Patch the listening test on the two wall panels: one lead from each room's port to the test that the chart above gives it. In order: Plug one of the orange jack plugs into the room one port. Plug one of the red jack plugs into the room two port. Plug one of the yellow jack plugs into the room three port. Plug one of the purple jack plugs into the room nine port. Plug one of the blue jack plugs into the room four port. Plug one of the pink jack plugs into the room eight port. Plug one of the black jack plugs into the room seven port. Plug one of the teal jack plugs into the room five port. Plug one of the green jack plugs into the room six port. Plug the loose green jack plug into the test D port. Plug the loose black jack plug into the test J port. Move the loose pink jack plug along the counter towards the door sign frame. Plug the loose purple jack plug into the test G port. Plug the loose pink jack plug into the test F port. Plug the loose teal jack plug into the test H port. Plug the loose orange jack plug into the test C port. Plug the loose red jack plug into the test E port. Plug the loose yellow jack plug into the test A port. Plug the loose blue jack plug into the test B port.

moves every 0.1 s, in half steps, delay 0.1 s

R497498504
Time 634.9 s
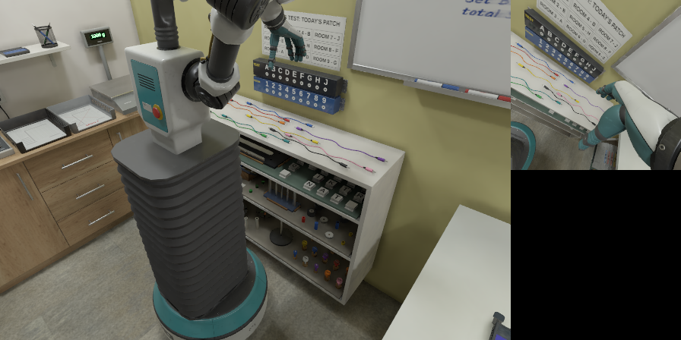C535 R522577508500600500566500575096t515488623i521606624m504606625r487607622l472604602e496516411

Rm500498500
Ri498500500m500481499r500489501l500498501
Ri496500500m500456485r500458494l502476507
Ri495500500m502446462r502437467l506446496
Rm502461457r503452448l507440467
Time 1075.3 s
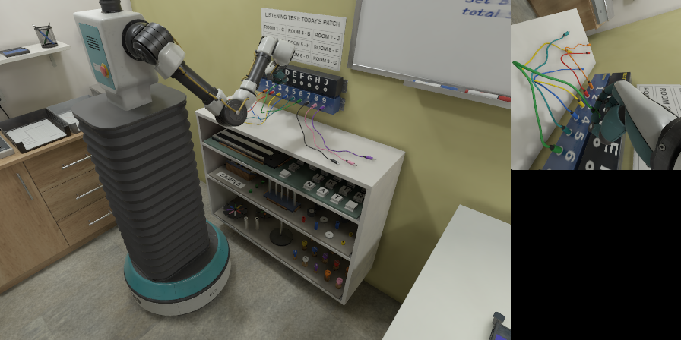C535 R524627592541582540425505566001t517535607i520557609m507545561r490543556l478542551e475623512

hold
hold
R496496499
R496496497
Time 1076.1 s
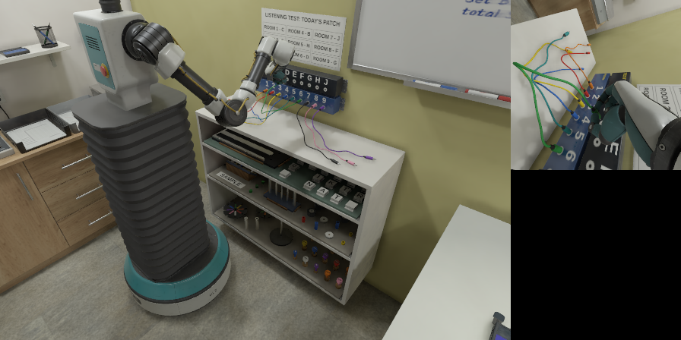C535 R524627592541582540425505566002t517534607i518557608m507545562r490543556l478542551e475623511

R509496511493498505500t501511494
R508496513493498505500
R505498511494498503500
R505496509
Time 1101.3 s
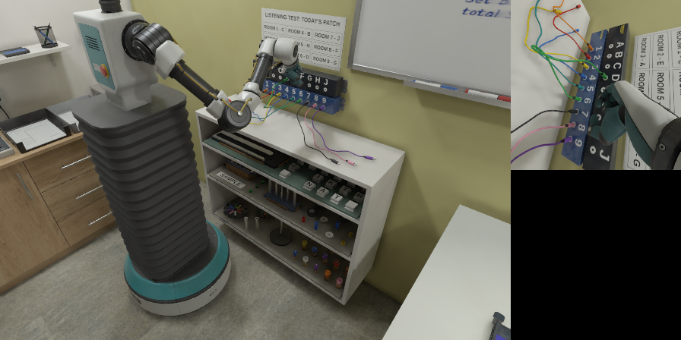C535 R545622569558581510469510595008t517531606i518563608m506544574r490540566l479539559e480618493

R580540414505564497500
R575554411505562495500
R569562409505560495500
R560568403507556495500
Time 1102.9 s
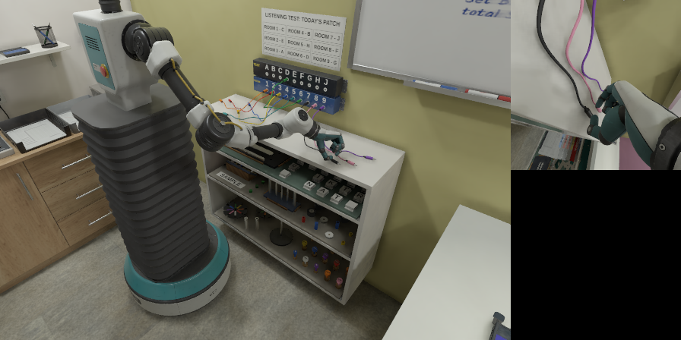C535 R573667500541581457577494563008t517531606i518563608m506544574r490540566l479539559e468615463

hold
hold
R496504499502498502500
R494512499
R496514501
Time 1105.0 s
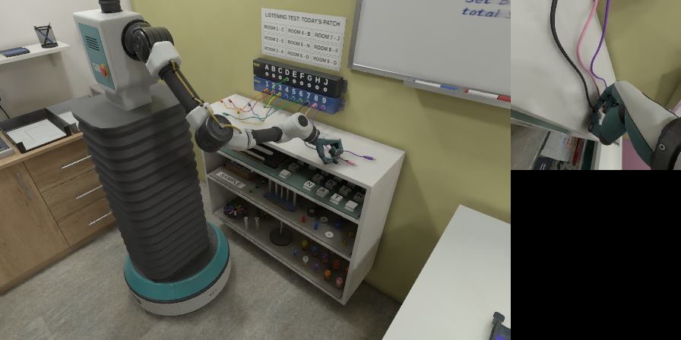C535 R573672499540582458577495564001t517535605i518557607m506544571r491540563l479539556e467618465

Rm500500497r500500497l500500498
R498500502m500500497r499500497l500500498
R498498502t501510495i501489494m500500497l500500498
R497482506500496502500t502517491i502484490m500500497r500501498l500501498
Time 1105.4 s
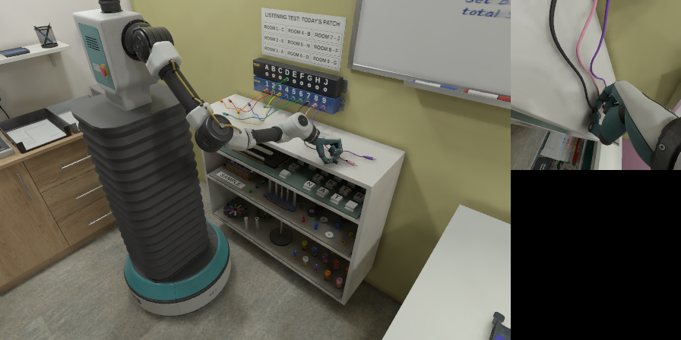C535 R573671500540582458577495564001t517534606i519557608m506544567r490540559l479540553e467618465

R500462514498492502500t503519489i504482488
R503448535495482503500t502516491i503485490m500501498r500501498l500501499
R505448555493470507500t502511494i502489493m500501498l500501499
R505448569491462507500t501509496i501490495r499501499
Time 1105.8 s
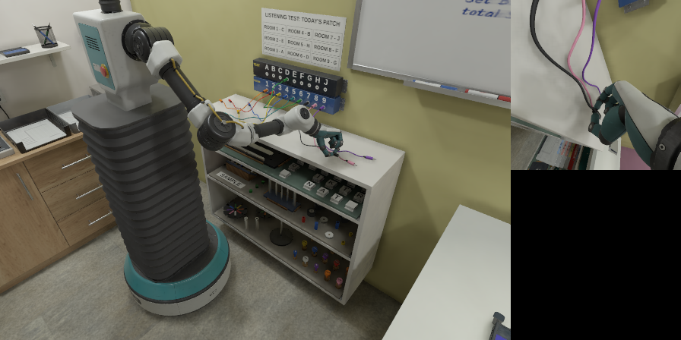C535 R573664505542582461570498571001t517535606i520557608m506545564r490541557l479541552e469614464

R502448575489456507500l500501499
R498450570491454507500r500502499
R495450568491452509500t502510494i502489493
R491454563493452507500t502513493i503488492
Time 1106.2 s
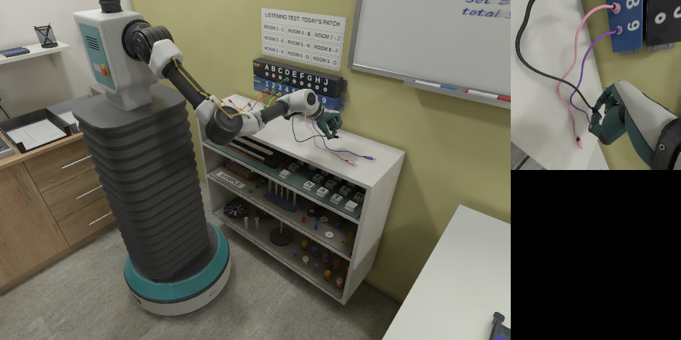C535 R574654520549582470544507590001t517535607i518557609m506545563r490542556l478542551e475612468

R490456561493452507500t502515492i503486491
R488460555495452505500t503516490i504484489
R485460552497452506500t503518489i504483488
R483462548497454506500t503520487i504481486
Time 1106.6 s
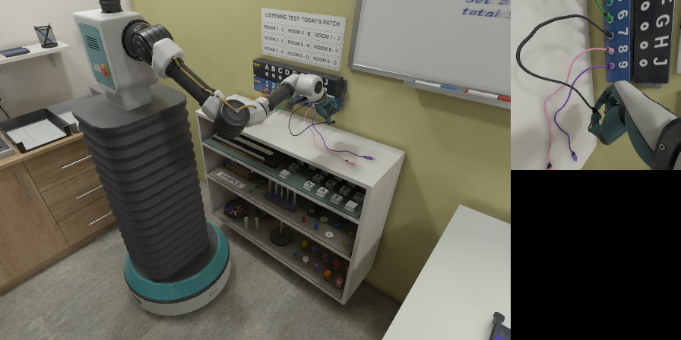C535 R572646534553583485509513599001t517534607i518557609m506545563r490543556l478542550e480609473

R482462546497452504500
R480462544500452502500
R480462540502452502500
R479464537504452503500
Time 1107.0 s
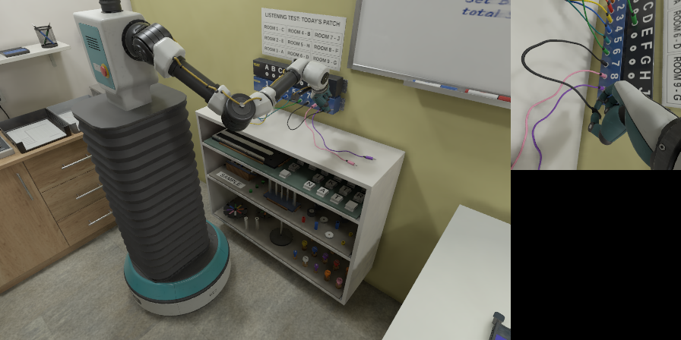C535 R569638544554584503473514595001t518535607i519557609m506545563r490543556l478542550e485606478

R477464535506452503500
R478464531506454501500
R480464530508458499500
R482470526508464499500
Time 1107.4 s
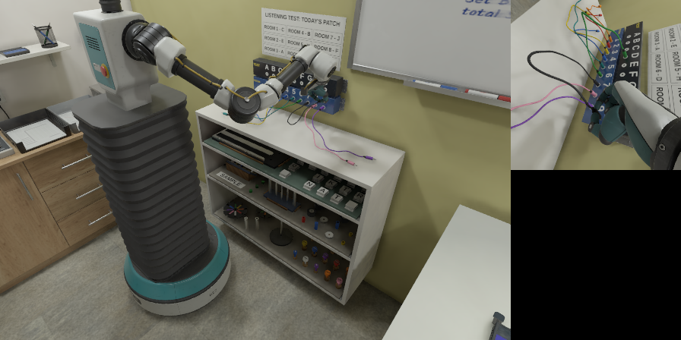C535 R564631552548584524442510581001t518535607i519557609m506545563r490543556l478542550e489603485

R485474522508470499500t502518489i503482488
R487482518506476499500t502516490i503484489
R492490515504484499500t501512493i502488492m500501499r499501499
R499496510502492500500t501509495i502490494
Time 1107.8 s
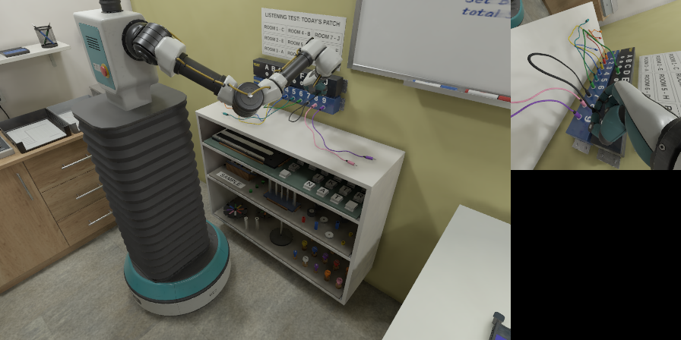C535 R562627557542582539426506567001t517535607i519557609m506545563r490543556l478542550e492601491

R501500508502498500500
Rm500500501
hold
hold
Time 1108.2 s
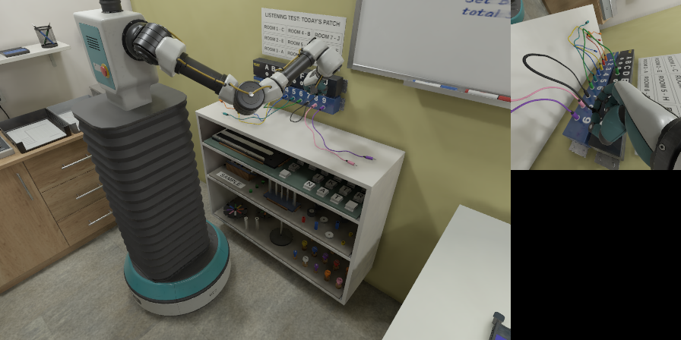C535 R562628559541582540425505566001t517535606i521556609m506546562r489543555l478542550e492601494

hold
hold
hold
hold
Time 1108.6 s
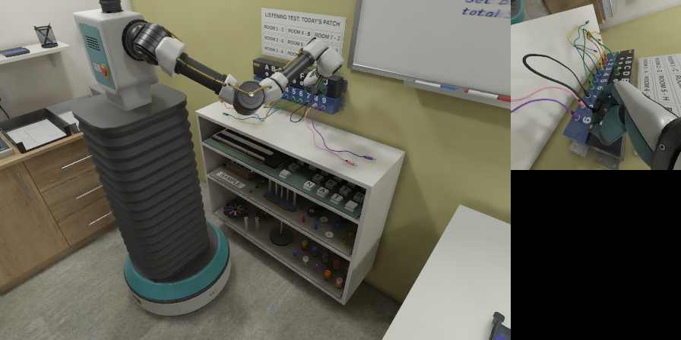C535 R562628559541582540425505566001t517535606i521556609m506546563r489543555l478542550e492601494

hold
hold
R498496502498504502500
R501494504495508503500
R503494508493510505500t503509496i500490493r500500501
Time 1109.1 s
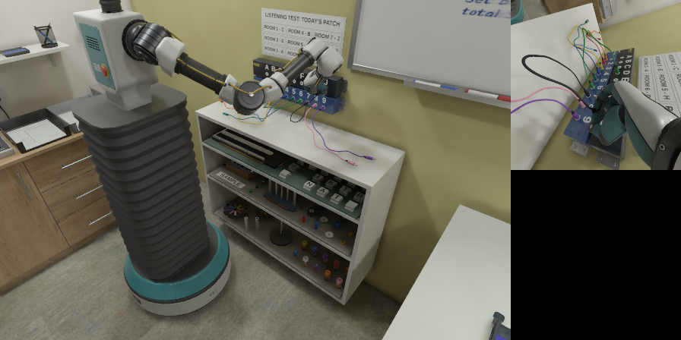C535 R562628559541583538426505567001t517535606i521556609m506546563r489543555l478542550e492601494

R505494509493510505500
R503494506495508505500
R499494504495506503500
hold
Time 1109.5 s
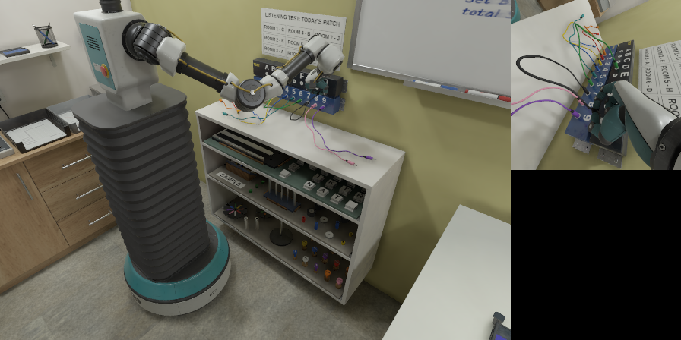C535 R564627560540586532430505572001t518535606i522556608m506546563r490543556l478542550e493601499

R498496500
hold
hold
hold
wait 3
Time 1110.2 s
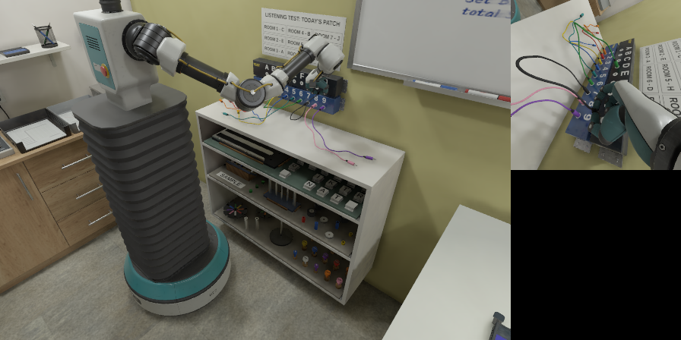C535 R564627560540586531431506572001t518535606i522556608m506546563r490543556l478542550e493601500

R497494504500502500500
R501494508
R501494508
R501494508
R503496506
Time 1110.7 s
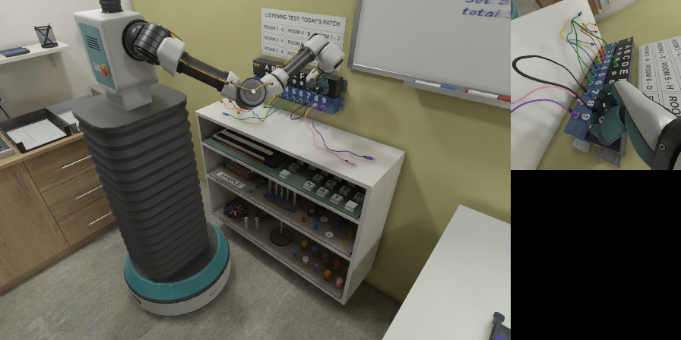C535 R565627562540586531432506573001t518535606i522556608m506546563r490543556l478542550e493601502

R503496505t503510496i499489493
R499496504
R498496502
R498496502500500500500
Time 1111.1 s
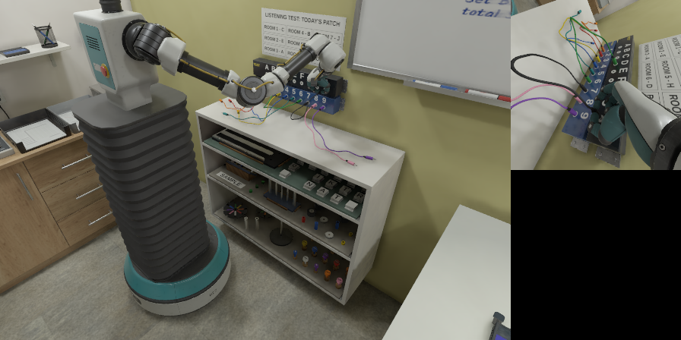C535 R566627563540586531432506573001t519534607i521556608m506546563r490543556l478542550e494600504

hold
hold
hold
hold
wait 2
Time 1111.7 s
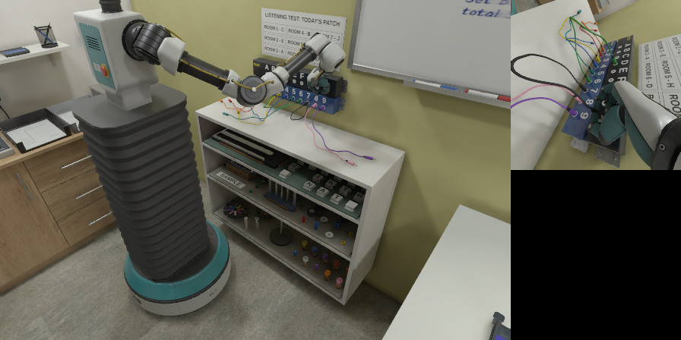C535 R566627563540586531432505573001t519534607i521556608m506546563r490543556l478542550e494600505

R496496497505494497500
R495494495507490493500t503512494i500489492
R497494495507492493500t502512494i500488492
R498496498507498493500t502514493m500499500
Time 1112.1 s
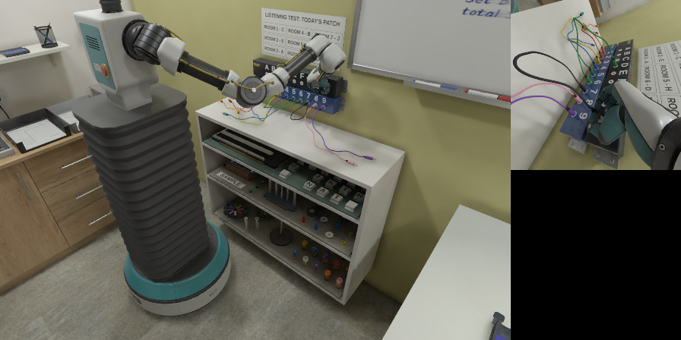C535 R566627563541584536428505570002t520534607i518556608m506546563r490543556l478542550e494600503

R498496498509500491500t502516491i503486491
R498496498509500491500t502519489i504484489
R502494500t502521487i505482487
R504494503t502523485i505480485
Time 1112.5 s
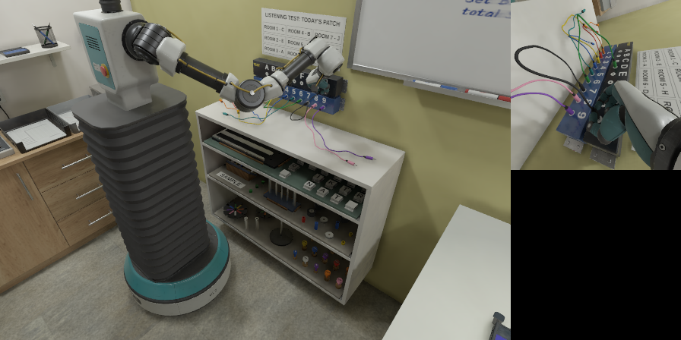C535 R566627563545579541428505569001t520535607i518556608m506545563r490543556l478542550e493601499

R505494505t502525482i506478482
R507494505
Ri505478483
hold
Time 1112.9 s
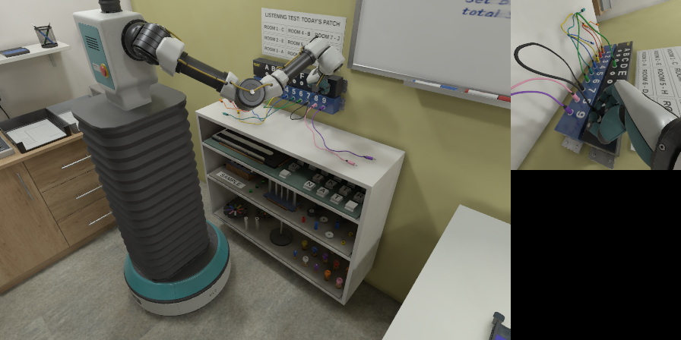C535 R566627564545579541428505569001t521535608i519556608m506545563r490543556l478542550e493601500

hold
hold
R500496500500492500500t500521486i504481486
R498494500500484500500t499518488i503483488
